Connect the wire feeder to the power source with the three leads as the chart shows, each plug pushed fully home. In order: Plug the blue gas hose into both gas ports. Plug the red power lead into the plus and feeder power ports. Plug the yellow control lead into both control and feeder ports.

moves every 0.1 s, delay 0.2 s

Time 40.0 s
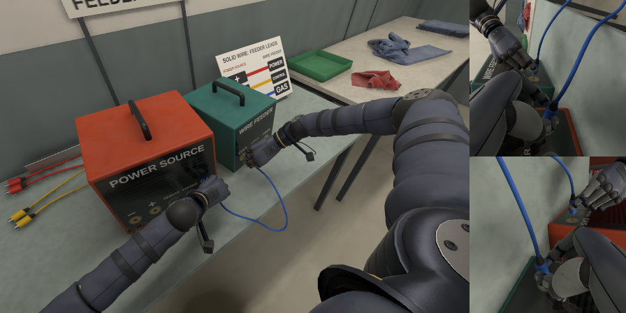C546 R516649390455575549435510425002t519535624i515561626m506545563r490543556l478542551e587561336 L484651354478577560415515449003t515465624i516439625m507455563r490457556l478458551e422614254 E469546

hold
hold
hold
Rt500529487
hold
hold
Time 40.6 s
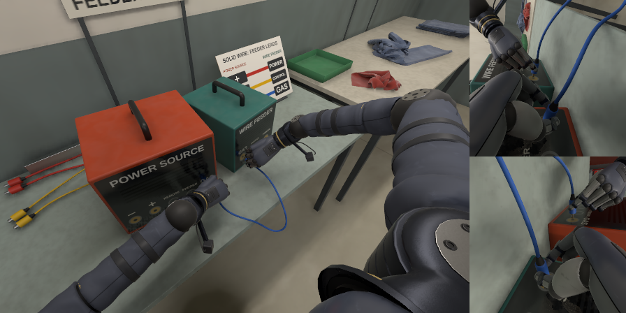C546 R516649390455575549435510425002t518535624i515561626m506545563r490543556l478542551e588561336 L484650354478577560415515449004t515466625i515439625m507455562r490457556l478458550e422614254 E469546

hold
hold
hold
R501500500499496499500
R501500500498492498500t500529487i507468484
hold
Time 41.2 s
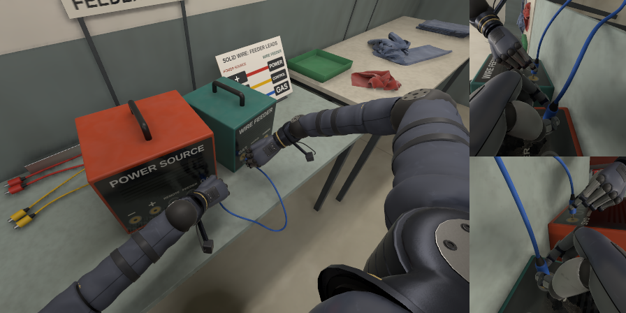C546 R516649390455575548435510424003t518535624i515561626m506545563r490543556l478542551e587561337 L484650354478577560415515449004t515466625i515439625m507455562r490457556l478458550e422614254 E469546

R500500500500498499500
hold
hold
R499499501499500500500 L499500501
R498499503499500499500 L498500502501501500500
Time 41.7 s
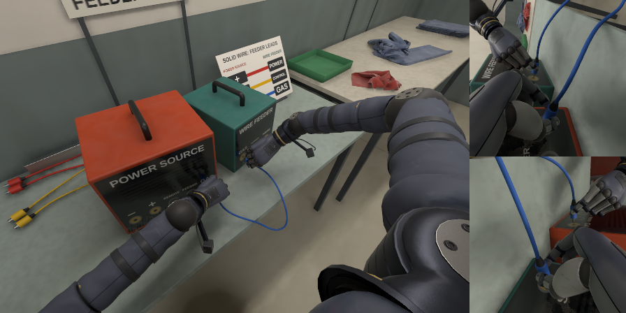C546 R516649390453576544441510420003t516535624i515561626m506545563r490543556l478542551e585561338 L484650354478577560415515449004t515466625i515439625m507455562r490457556l478458550e422614254 E469546

R498500503 L498500503
R498500502 L498500502
R498500501 L499499502
R498499502 L498500502
R498499502 L498500502
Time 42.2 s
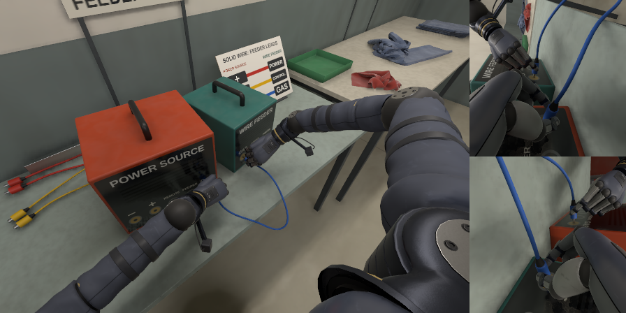C546 R515649391454577544441510420003t516535624i515561626m506545563r490543556l478542551e583561338 L483650355478576561415516450004t515466625i515439625m507455562r490457556l478458550e422613254 E469546

R497500502 L498500502
Rt500528487
Lt502484494i503517494l501500501
Lt502481493i503520493
L499500501
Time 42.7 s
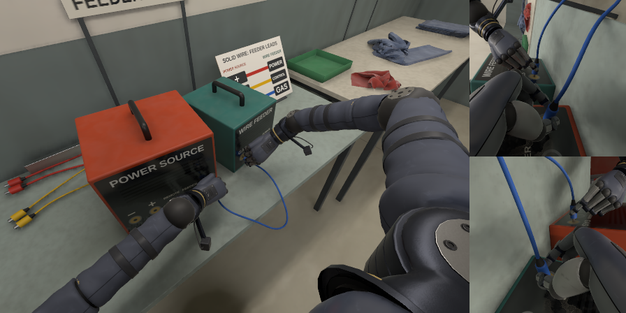C546 R515649392454577544441510420003t516535624i515561626m506545563r490543556l478542551e582562339 L483650356478576561415516450004t515466625i515439625m507455562r490457556l478458550e421613255 E469546

Lt502478492i504523491
R497500502 L497500502500501500500t503475490i505526489
R496500503500501501500 L496500504499501501500t503472488i506529487
R495500505496502504500 L495500506496501505500t503470486i506531485
R495500508492501508500 L495500507494501509500
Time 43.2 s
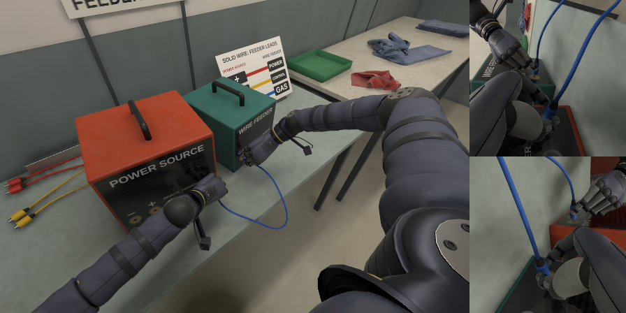C546 R514650392454577544441510420003t516535624i515561626m506545563r490543556l478542551e582562339 L482650357479577561415515450003t516465624i515439626m507455562r490457556l478458551e421612256 E469546

R495501509490500509500 L494501507493500511500
R496501508492500508500 L495501506494500510500i506532484
R494500507500500501500 L493501506499499502500
R492500507508500494500 L491501505505499492500
R492499506513501490500 L490502505509500486500
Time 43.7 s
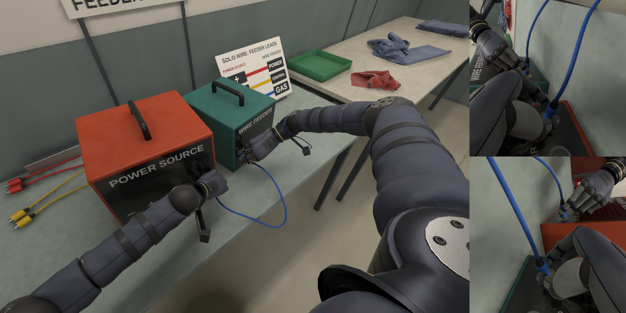C546 R513650394445577534440492420002t516535623i515561626m506545563r490543556l478542551e576568341 L481650359468578554413498451003t517464624i516439626m507455562r490457556l478458551e422607263 E469546

R492499506514501488500 L490503505510500485500
R492500506514501488500 L490503505510499485500
R492500507512500490500 L490503506508499488500
R494500508503500498500 L492502506501499498500
R496500508494501506500 L493502507495499508500t501471487
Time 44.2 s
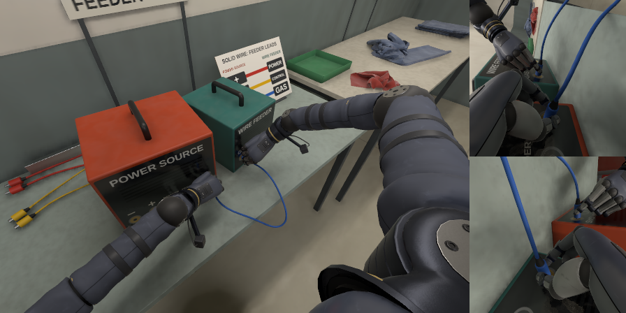C545 R512650394459577549441518421002t516536623i515561626m506545563r490543556l478542551e580561341 L480650359486575564415524452002t517464624i516439625m507455562r490457556l478458551e419613255 E469546

R497500508494501507500 L493502507495499508500
L493502506498499504500
hold
hold
R498500504t499514495i503482494 L497501502t500485495i503517494
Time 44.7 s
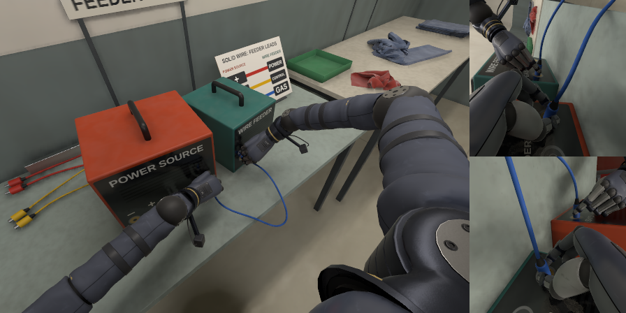C546 R512649395456577547440515421002t515536623i515562626m506545563r490543556l478542551e579562341 L480650360483576563415520452002t517464624i516439625m507455562r490457556l478458551e418611256 E469546

R500499500t500501500i500500501 L500498500500499500500t501500500i500501500
R501492497500500500500t500499500i500501500 L501489495501499498500t500501500i499499500
R502484493t500498500i500502499 L502477487503499496500t500502500i499498500
R504476488t500496500i500503499 L500470475506495494500t500503499i500497499
R508471483499500499500t500489501i500509500m500500502r500499502l500499501 L495470465508490493500t499512500i500490500m500500502r500500503l500500502
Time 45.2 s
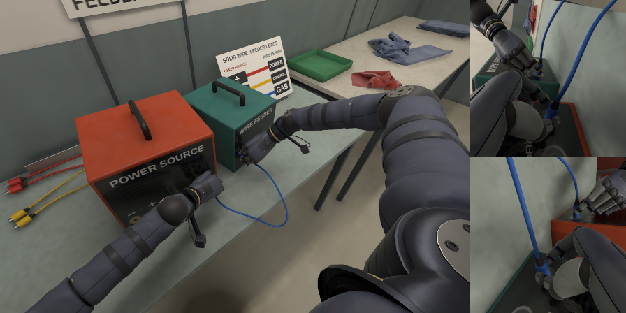C546 R513647393456577547440515421004t515535623i515563626m506545563r490543556l478542551e584559338 L481647357483575563416522451005t517466624i516437626m507455562r490457556l478458551e418613252 E469546

R510470480t500488501i500509500m500500504r500498506l500499503e527489484 L485476460507485495500t499512500m500501507r500502506l501502505e503518472
R509471480m500499504r500499504l500499503e529493481 L476483459503483497500m500501509r500503507l500501503e505524452
R509474480t500495500m500499508r500497504l501498505e527493481 L469489461500483497500m500501508r500501504l501502505e510524450
R508474479m500499507r500498504l501499503 L465495462497482498500m500500505r500500502l500501504e507517457
R508476476l500500503 L462496465496482500500r500500502l501501503
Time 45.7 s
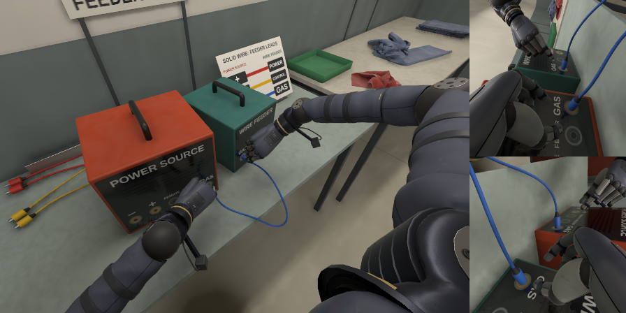C546 R517633384457577547440515421021t515522624i515573626m506544567r490542560l478540554e598553330 L474635339476571566431535437022t516478624i516427626m507456570r490459562l478460555e419626229 E469546

R509476476m500500502r500500502l500500502 L460498468494482500500l500500502
R511478475i500499500r500500502 L458499471493482500500r500500502
R512479475l501500501 L457500473492483500500m500500501r500501501l500500501
R512479475r500501501l501500501 L456500475491483499500r500501501
R511480475r500501501 L454501477491483499500
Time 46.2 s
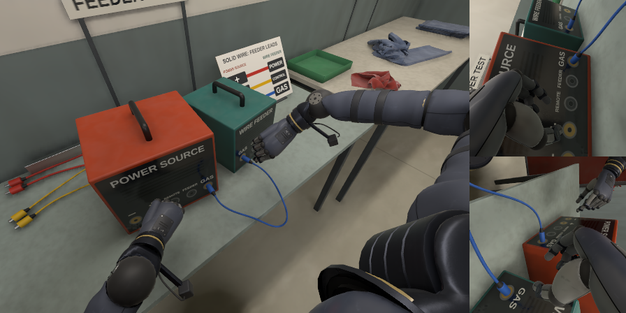C546 R523620371457577547440515421022t515521624i515573626m506543574r490539565l478539558e611554317 L452633321458577548455529415023t515479624i516427626m507456573r490459565l478461559e418629214 E469546

R509484479 L452502480491483498500
R507489485 L451501483491484497500e486494494
R503494493 L450501487492484496500e485492497
R500499498500499500500 L449501491492484496500e486492500
L448501495492484495500e488492504
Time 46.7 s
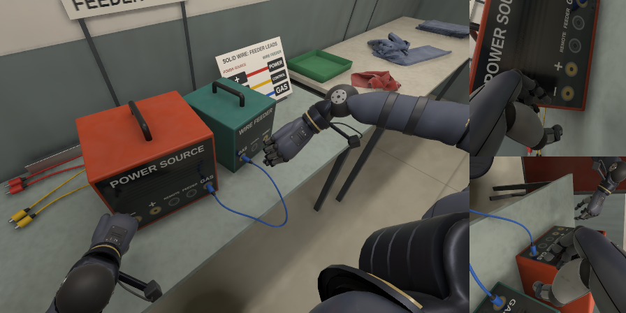C546 R528612361457577547440515421022t515521624i515573626m506543574r490540566l479539559e618557307 L426633309452585522484516403023t515479624i516427626m507456574r490460566l479461560e411626209 E469546

L448500498493484494500e488492507
L447499503495484492500e488492511
L447499508496484491500
L448499513497485490500
L449499518498486489500
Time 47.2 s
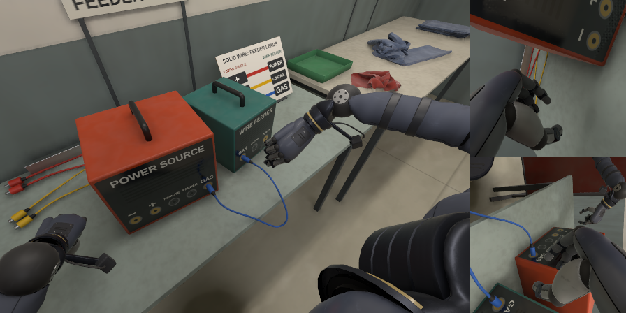C546 R528612360457577546441515421022t515521624i515573626m506543574r490540566l479539559e618557307 L398634307460592498514504401023t515479624i516427626m507456574r490460566l479461560e405622214 E469546

L451498523499487489500
L452497526501487488500
L455497529502488488500
L457497530501489488500
L466498526501491490500
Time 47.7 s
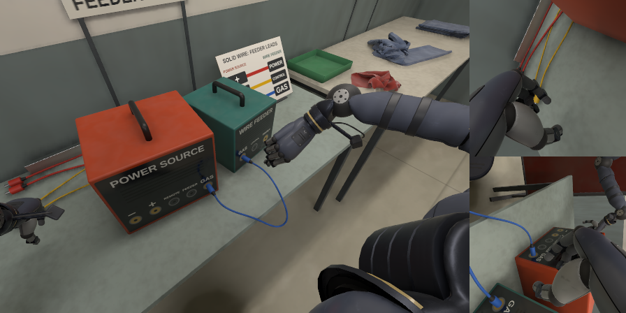C546 R528612360457577547441515421022t515521624i515573626m506543574r490540566l479539559e618557307 L373633317483598488539496408023t515479624i516427626m507456574r490460566l479461560e400614230 E469546

L476498519501494493500
L488499510501497497500
L496499503
hold
hold
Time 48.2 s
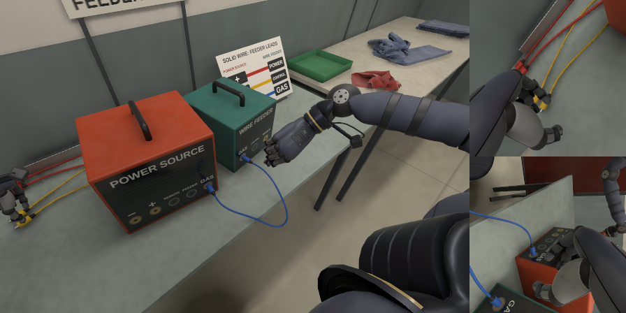C546 R528612360457577546441515421022t515521624i515573626m506543574r490540566l479539559e618557307 L360633327499599488549490413023t515479624i516427626m507456574r490460566l479461560e399606241 E469546

hold
L499500499
R501499500 L499500498 B500500498
R502499499500501500500 L499500497 B501500497
R503500499 L500500497500499500500 B501500496
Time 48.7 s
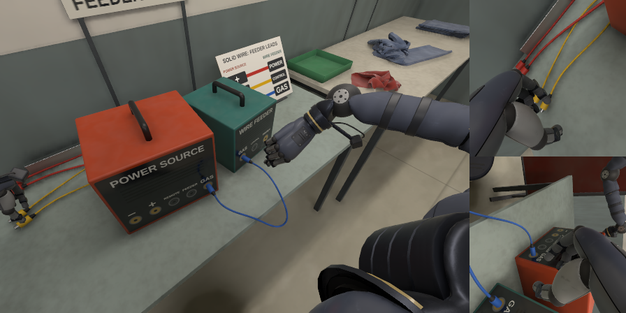C546 R528612360457577546441515421022t515521624i515573626m506543574r490540566l479539559e618557307 L360633327498599488549491413023t515479624i516427626m507456574r490460566l479461560e398607240 E469546

R503500500 L499500496 B501500495
R503500500 L498500495 B502500493
R502500499500501500500 L498500493500499500500 B502500492
R502500499 L497500492 B502500491
L495500490500498500500 B502500491
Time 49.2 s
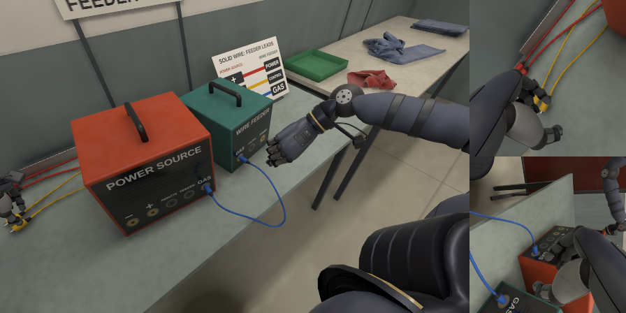C546 R529612360457577547440515421022t515521624i515573626m506543574r490540566l479539559e619558306 L359632325498599488550491414023t515479624i516427626m507456574r490460566l479461560e398608238 E469546

R502499500 L495499488500498500500 B503500490
R502500500 L495500487500498500500 B503500488
R503500500500501500500 L494501487500498500500 B503500487
R503500499 L494500485500498500500 B504500486
L494500483500497500500 B504500486
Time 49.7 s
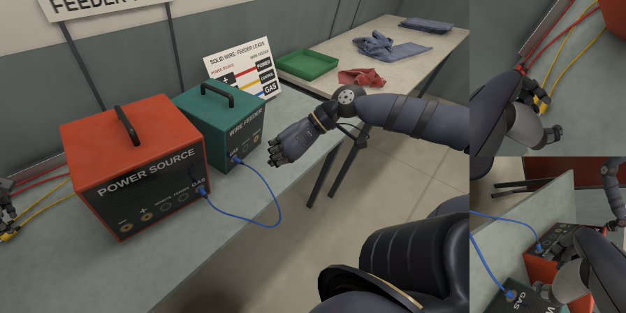C546 R531612360458577547439515422022t515521624i515573626m506543574r490540566l479539559e620558304 L356633318498599488553491416023t515479624i516427626m507456574r490460566l479461560e397609233 E469546

R501500499 L493500482500497500500 B504500485
R502500500 L491500480500497500500 B504500484
R503500500500501500500 L492500479500497500500 B505500482
L492500478499497500500 B505500482
R502500499 L492500477499497500500 B505500481
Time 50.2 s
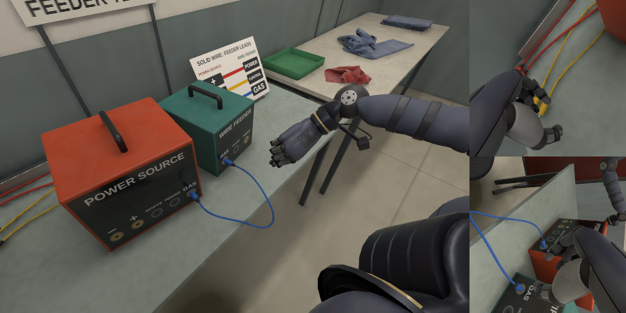C546 R532612360458577548439515422022t515521624i515573626m506543574r490540566l479539559e619559304 L353633309499599489557491418023t515479624i516427626m507456574r490460566l479461560e396611226 E469546

L492500475500496500500 B505500481
R502500499 L492500474500496499500 B505500479
L492500473500496499500 B505500479
R502500500 L492500473500496500500 B505500478
R502500500500501500500 L492500471500496500500 B506500478
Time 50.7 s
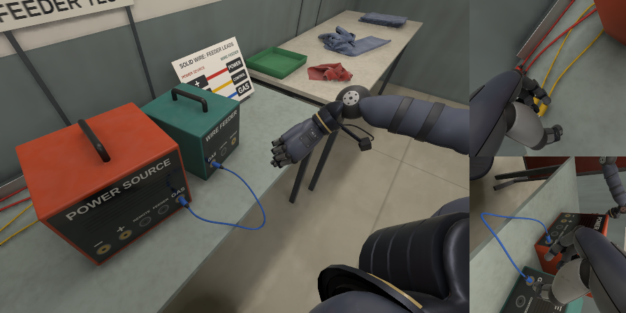C546 R533612360458577548438515423022t515521624i515573626m506543574r490540566l479539559e620559303 L348633295500599488563491423023t515479624i516427626m507456574r490460566l479461560e394613215 E469546

L492500470500496500500 B506500477
R501500499 L492500469500495500500 B506500477
L493500468499495500500 B506500477
L494500467499495500500 B507500476
R501500500 L494500467500495500500 B507500475
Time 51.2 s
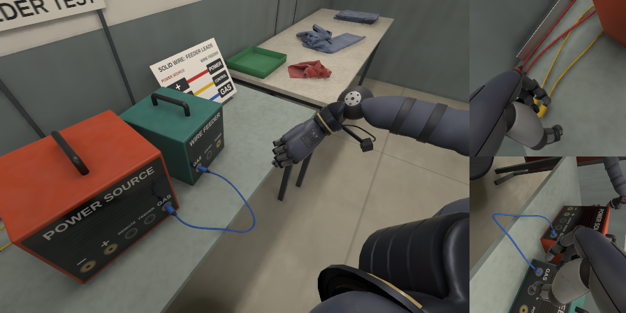C546 R534612359459577548437515423022t515521624i515573626m506543574r490540566l479539559e621559302 L344633278501599488569491428023t515479624i516427626m507456574r490460566l479461560e395614202 E469546

R501500500 L494500468500496500500 B506500475
L494500466499496500500 B506500475
L496500464500495499500 B506500475
L496500464500494500500 B507500475
R501500500 L496500465499495500500 B507500475
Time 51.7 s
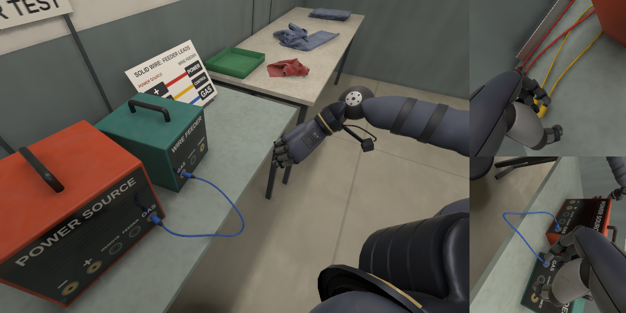C546 R534612359459577548438515423022t515521624i515573626m506543574r490540566l479539559e621559302 L341633260502599489575491435023t515479624i516427626m507456574r490460566l479461560e398614188 E469546

L497500465499495500500 B507500474
L498500465500495500500 B506500474
L499500464500495500500 B506500475
L500500463500495499500 B507500475
L500500464499495499500 B507500475
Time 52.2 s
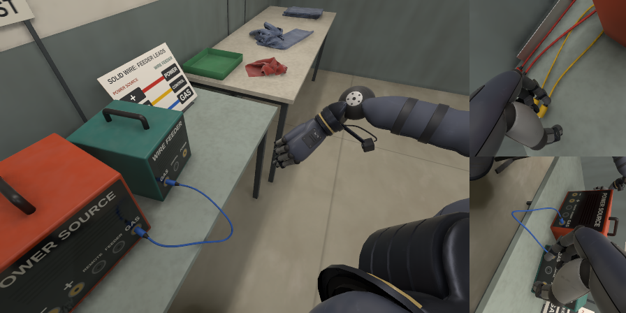C546 R534612359459577548438515423022t515521624i515573626m506543574r490540566l479539559e621559301 L340633241503599489581491442023t515479624i516427626m507456574r490460566l479461560e404614175 E469546

L500501465499495500500e514498480 B507500475
L501500465500495500500e516499480 B506500475
L502499465500495500500e517500483 B506500475
L503500465499495500500e517501485 B506500476
R499500500 L503501465499495500500e517500485 B506500477
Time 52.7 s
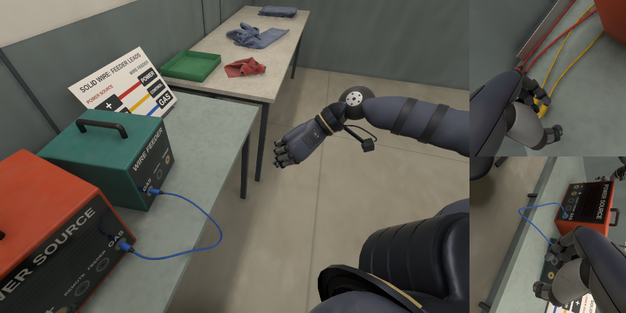C546 R534612359459577548438515423022t515521624i515573626m506543574r490540566l479539559e621559301 L341633222504599489586491450023t515479624i516427626m507456574r490460566l479461560e413615164 E469546

R498500501 L503500466500495500500 B506500477
L504500467500495500500 B506500477
R499500500 L505500468499495500500 B506500478
R499500500 L506500468499495500500 B506500479
R498500500 L506500469500495499500 B506500479
